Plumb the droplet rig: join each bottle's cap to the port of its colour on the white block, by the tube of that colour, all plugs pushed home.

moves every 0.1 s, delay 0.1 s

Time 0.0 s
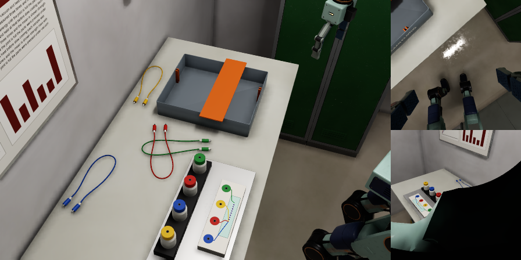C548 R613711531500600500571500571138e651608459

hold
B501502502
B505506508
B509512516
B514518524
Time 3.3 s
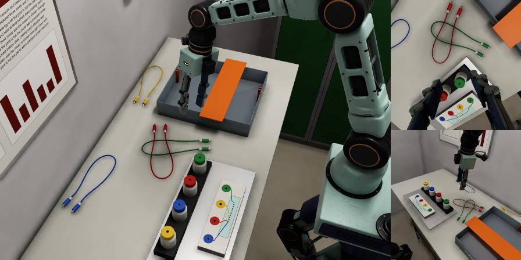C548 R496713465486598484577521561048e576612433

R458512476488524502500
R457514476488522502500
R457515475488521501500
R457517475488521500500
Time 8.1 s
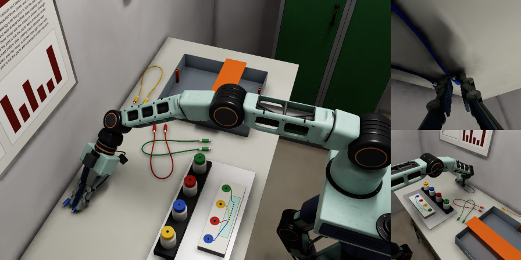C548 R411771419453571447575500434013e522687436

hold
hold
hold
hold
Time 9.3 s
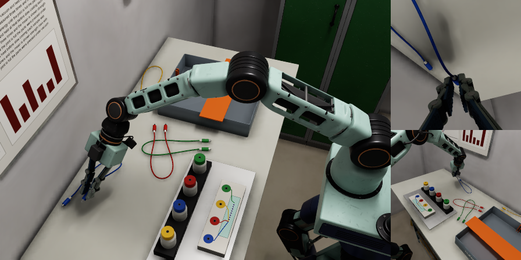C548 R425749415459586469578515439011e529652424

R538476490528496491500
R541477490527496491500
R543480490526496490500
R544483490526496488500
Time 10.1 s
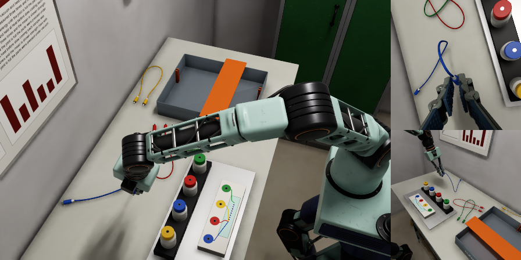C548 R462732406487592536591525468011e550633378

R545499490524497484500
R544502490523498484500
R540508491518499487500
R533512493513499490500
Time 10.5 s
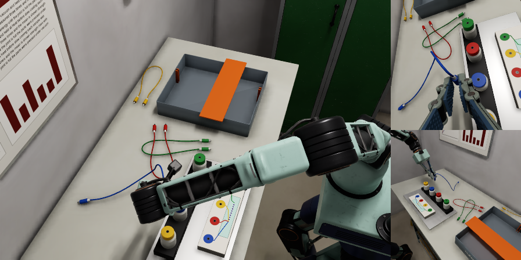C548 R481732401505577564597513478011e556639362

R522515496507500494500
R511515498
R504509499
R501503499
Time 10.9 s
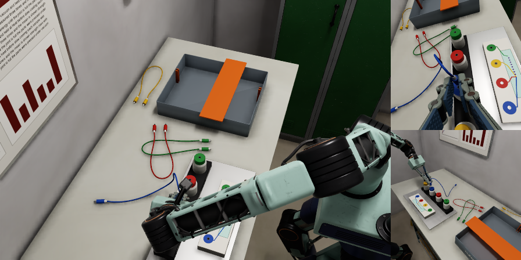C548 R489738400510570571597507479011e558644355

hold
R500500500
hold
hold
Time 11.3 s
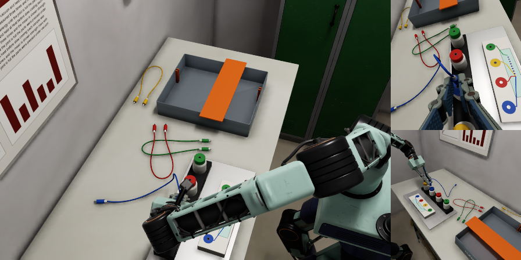C548 R490739400510570571597507479011e558644355

hold
hold
R498504501501500503500
R496508502501500505500
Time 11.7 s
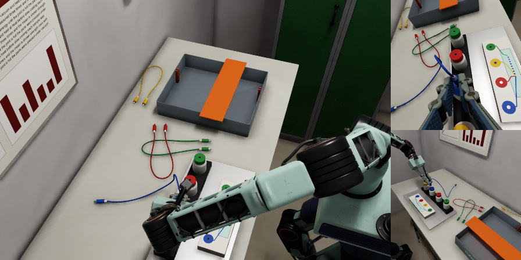C548 R489739400509570571597508479011e558644355

R497508502501500504500
R499507501
R500506500
R500505500500499500500
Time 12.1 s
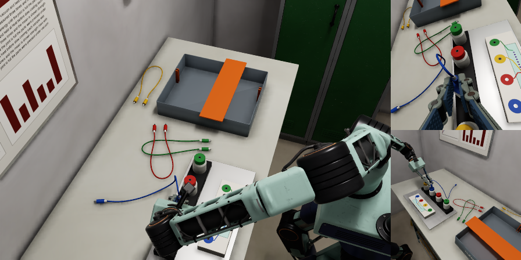C548 R488742400506570572597513479011e558646354

R500504500499498500500
R501505500499496500500
R501507500499495500500
R501509499498494499500
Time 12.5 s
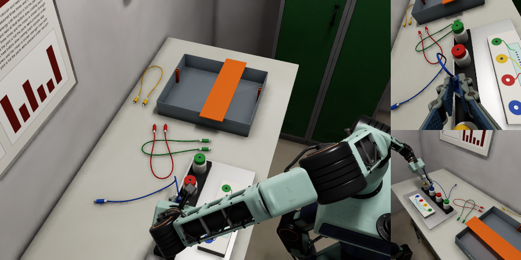C548 R489743400503570572598513483011e559645353

R501512500498493499500
R501513500498493499500
R500514500497493499500
R500515500497493499500
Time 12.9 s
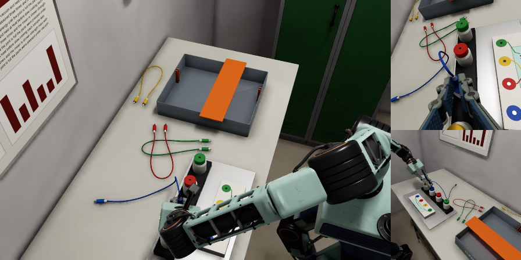C548 R489744400496569572599513493011e562644352

R500515500497493499500
R500516499496494499500
R500516499496494499500
R500516499497493499500
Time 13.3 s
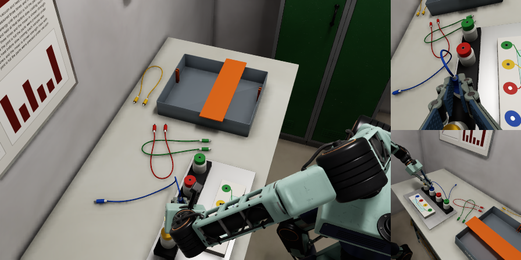C548 R490744401490569571599513502011e565642352

R499511499
R499506499498499500500
R499503499499500500500
R499500499
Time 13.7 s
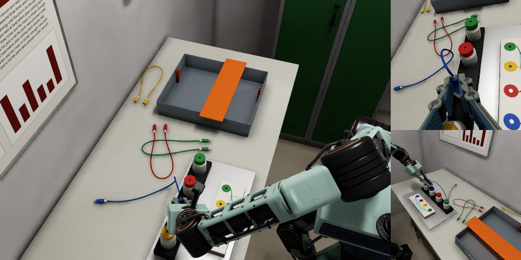C548 R490744401486569571599513507011e567640351

hold
hold
R498501499500500497500
R498503500501500494500
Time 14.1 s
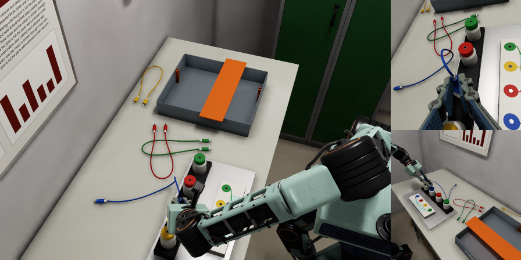C548 R490744401487569571599512507011e567640351

R499506500500502496500
R499508500499504499500
R499510500498508499500
R499512500497510499500
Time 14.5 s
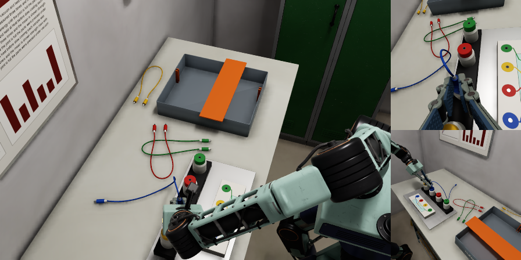C548 R489744400494569572600507502011e563642352

R499514500497509499500
R500515500497507500500
R500516501497506500500
R499516501497506500500
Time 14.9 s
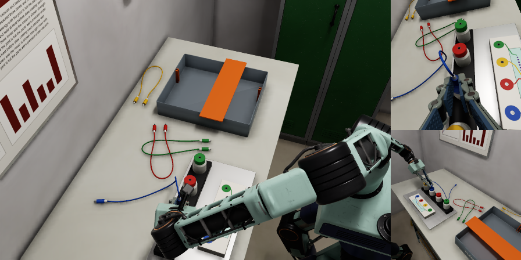C548 R489745400504570572599506489011e558646353

R499516501497507499500
R499515501497506500500
R500510500498504501500
R500505500500501501500
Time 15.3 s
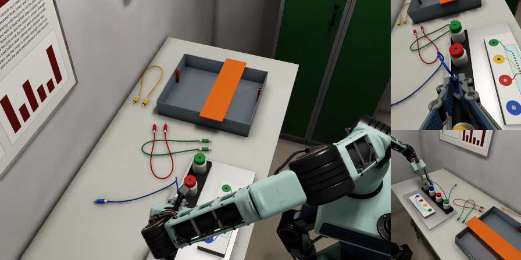C548 R488745400510569571598506480011e555649354

R500501500
R500499500500500500500
hold
hold
R500498500501501500510
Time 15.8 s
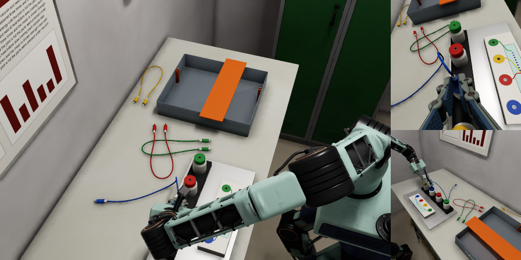C548 R488745400510569572598507480011e555649354

hold
R500500500500500500500
hold
R500499499
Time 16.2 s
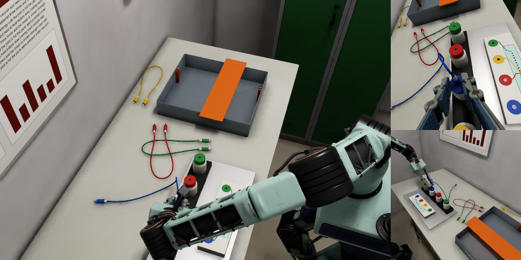C548 R488745400510569572598507479021e555649354

R499493495
R498486489499500501500
R498478484493500501500
R498474482487500501500
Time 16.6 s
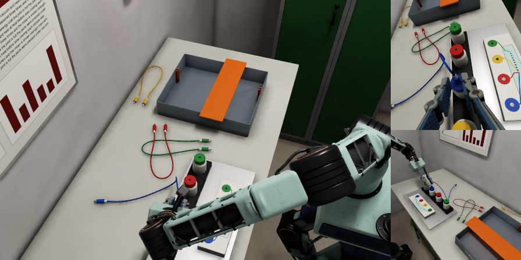C548 R488742398510569572598507479021e556648354

R498474485481500502500
R498476488478500503500
R499479491479500503500
R499483492482500502506
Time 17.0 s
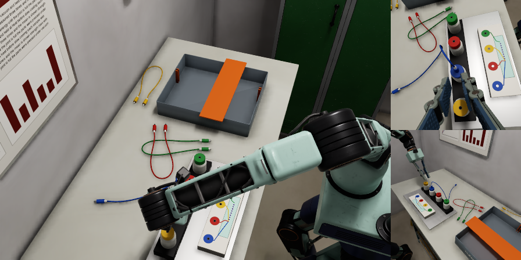C548 R487730391507586551597505478021e561633365

R499486494489500501500
R500488497495500500500
R500493498498501500500
hold
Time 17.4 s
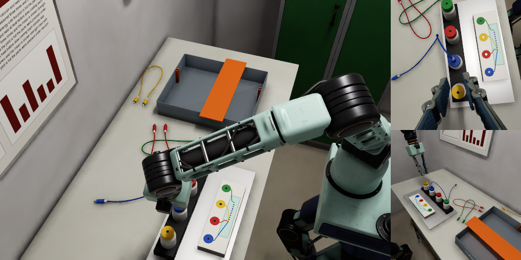C548 R487724389505594535597504478027e564625373

R500500500500500500500
hold
hold
hold
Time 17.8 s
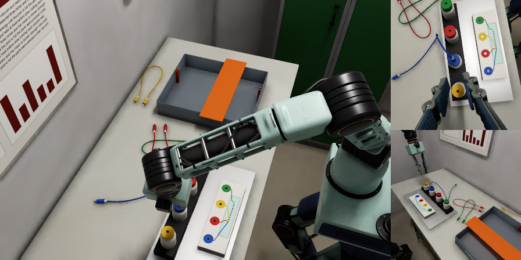C548 R487723388505594534597504477027e564624374

hold
B500497500
B500492500
R500500501 B500487500
B501482500
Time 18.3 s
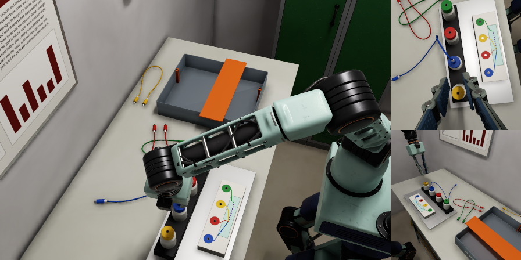C548 R487723390505594534597504477027e565624375

B501477500
B501473500
B500470500
B500467500
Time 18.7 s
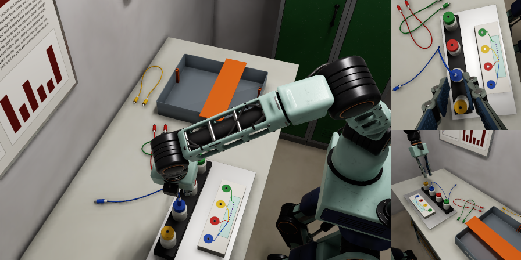C548 R491723401505594534597504477027e568624384

B501465500
B501464501
B501464501
B501465500
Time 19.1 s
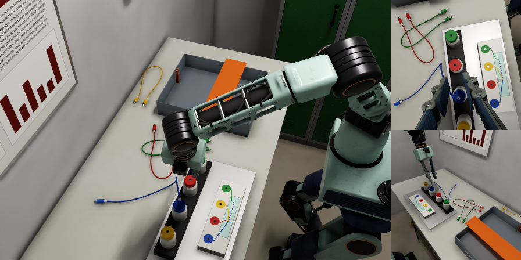C548 R495723415505594534597504477027e573624399

B501467500
B500469500
B500472500
B501476500
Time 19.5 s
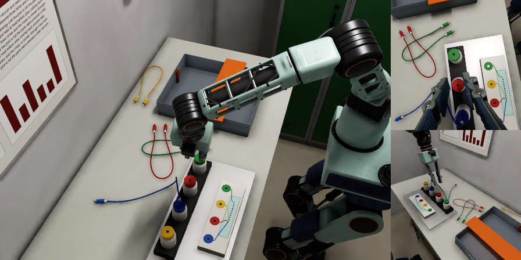C548 R500723429505594534597504477027e577624413

B501480500
B500485500
B500490500
hold
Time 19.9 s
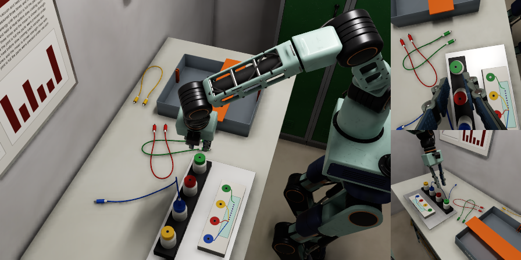C548 R503723437505594534597504477027e580624421

hold
hold
hold
hold
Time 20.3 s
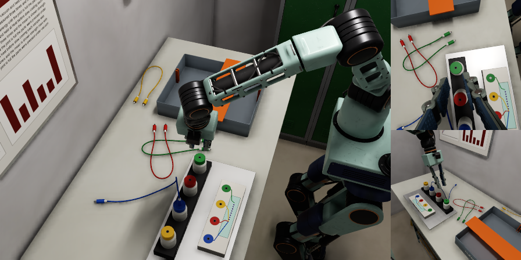C548 R503723437505594534597504477027e580624422

R491500498499503503500
R481500496498506507500
R475501495496511513500
R472503493494516519500
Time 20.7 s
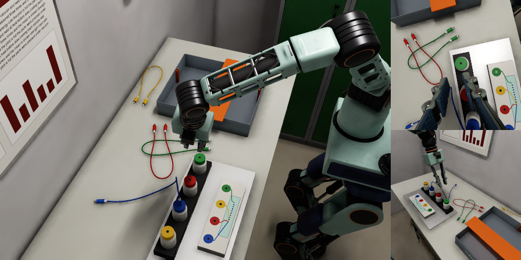C548 R497723436500595532595510471027e579625422

R468505492491519522500
R464508492489520522500
R461512492488520521500
R458514491487520521500
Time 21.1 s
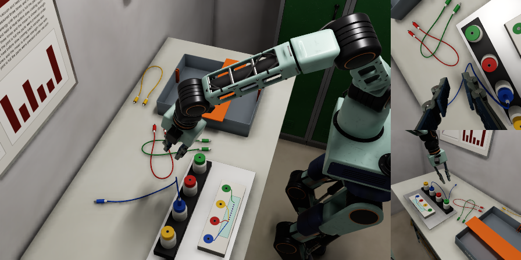C548 R483726433478595523576531442027e580626421

R457517490485519520500
R456519491484518519500
R455522491484517518500
R456525490483516516500
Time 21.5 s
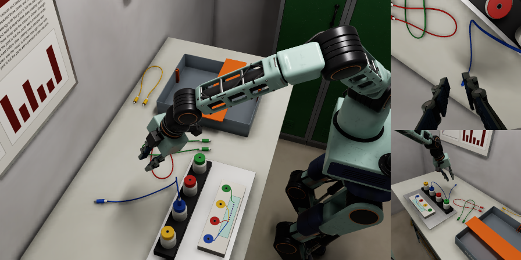C548 R463734429456589512545534417027e574631418

R456528490481515516500
R457531491480514515500
R458534491480513514500
R460537491482512513500
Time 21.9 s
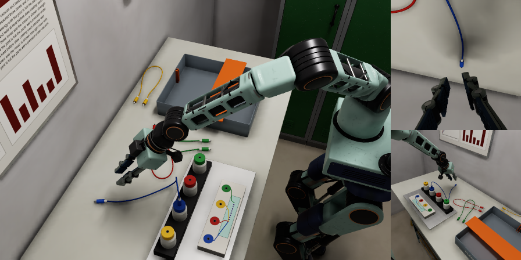C548 R444746425439579502519516403027e562641421

R467536493486509509500
R475532495491505505500
R484526497495502503500
R492521498
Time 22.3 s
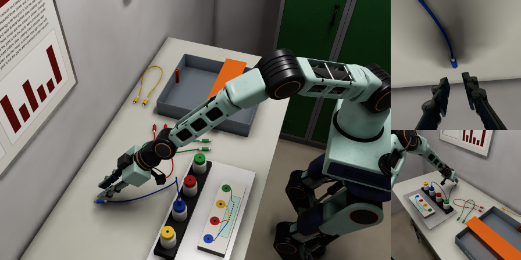C548 R431761423430571497505501400027e549655429

R498511498
R500503499
hold
hold
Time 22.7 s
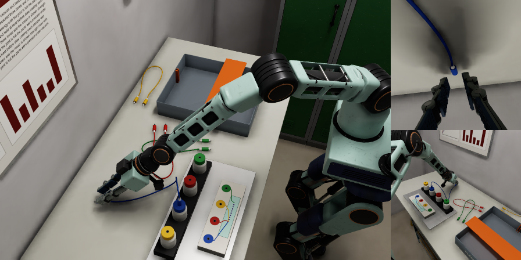C548 R430765422429571496506500400027e546659432

hold
R500503500
R500505500500501500500
R499506500500502500500
R499505499500502500500
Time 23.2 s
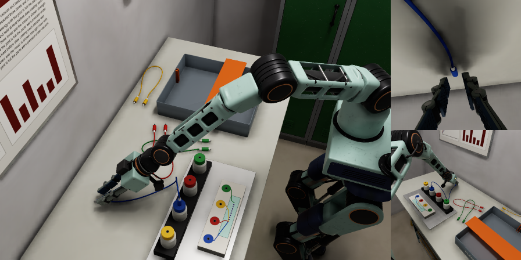C548 R430766423430571496505500400027e546660431

R500506499
R501506500
R500506500
R500506500
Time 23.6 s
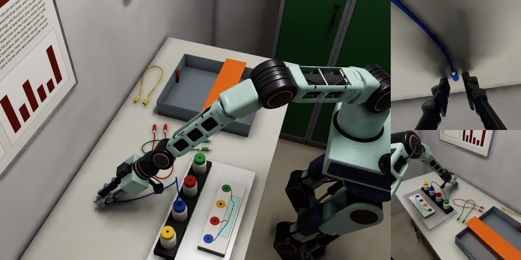C548 R430769422429571497503500400027e546662429

R500506500
R500505500
R500500500
hold
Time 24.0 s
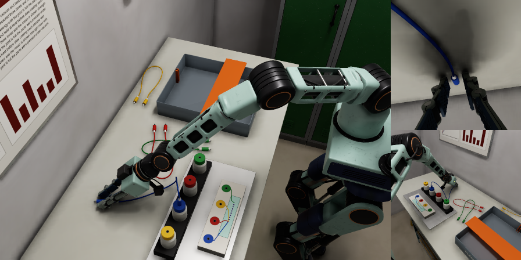C548 R430771422429571497503500400027e545664430

hold
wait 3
R500500500500500500472
hold
hold
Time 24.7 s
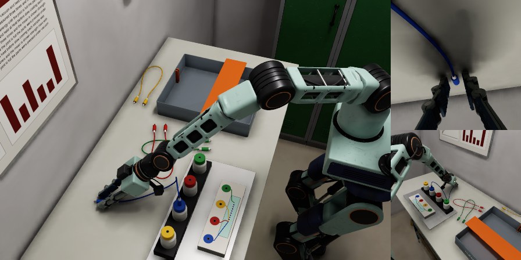C548 R430771422429571497504500400026e545663430

hold
hold
hold
hold
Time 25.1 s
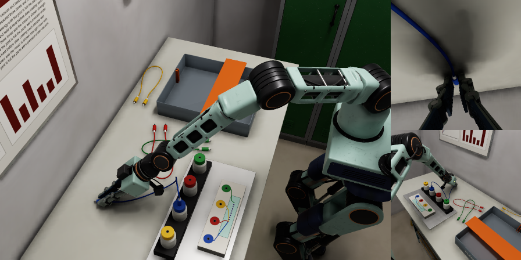C548 R430771422429571497504500400012e545663430

hold
hold
hold
R500489500
R502476499
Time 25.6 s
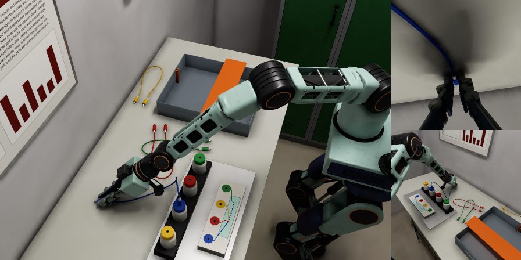C548 R430771422429571497504500400011e545663430

R506462498501500500500
R510456495504499499500
R516454492511495498500e534478459
R521456489517490498500e539485451
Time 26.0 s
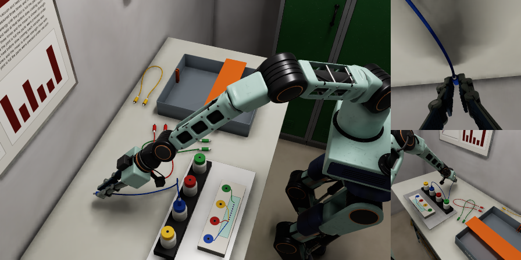C548 R432756421430571498505502400011e552654425

R522462488522487497500e540493452
R523469488526486496500e537500457
R524476488527486495500e534503463
R526479486527485494500e532503468
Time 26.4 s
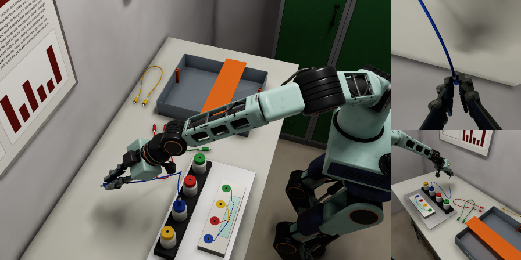C548 R442739416433574507523531408011e567649407

R529483486526484493500e530503473
R530486486526484492500
R531488485526484491500
R532490483525484489500
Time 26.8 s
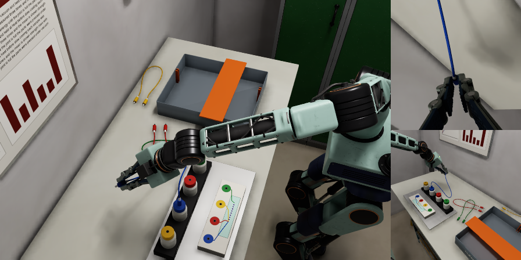C548 R454731410437575521547558433011e581649395

R533493483524484489500
R534495483523484488500
R536498482523484487500
R536500482522484486500e518500492
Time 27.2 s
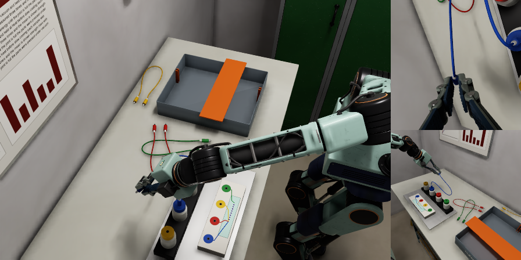C548 R468728403444576533570565471011e592649389

R536502482522484485500e515499494
R536504483521485485500e513501494
R535507483520485484500
R535510482520485483500
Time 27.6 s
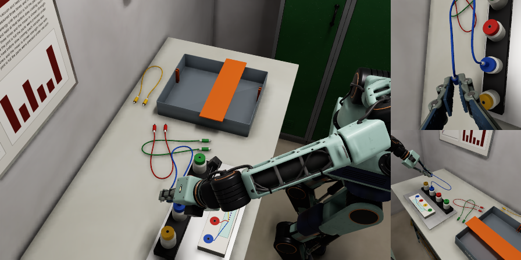C548 R484728395451575545586551509011e599649385

R534513483519485482500
R533517484518486483500
R534525484516487483500
R534531484513489485500
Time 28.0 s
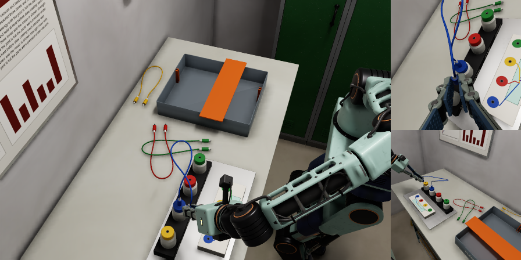C548 R499734387459572556589520540011e603653382

R526534489508494490500
R517534493504498496500
R508528497501499498500
R504520498
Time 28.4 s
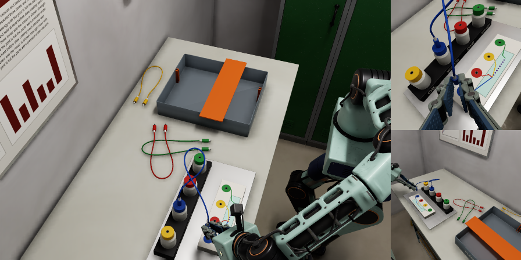C548 R510748382463570562586500551011e605661378

R501510500
R500503500
hold
hold
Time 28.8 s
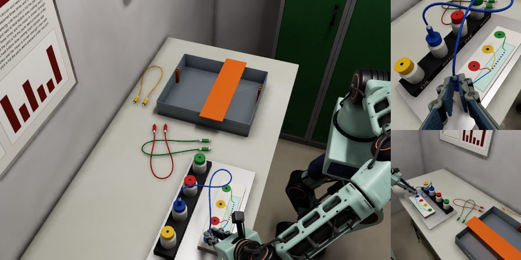C548 R511754381464570561586500552011e604663377

hold
hold
hold
hold
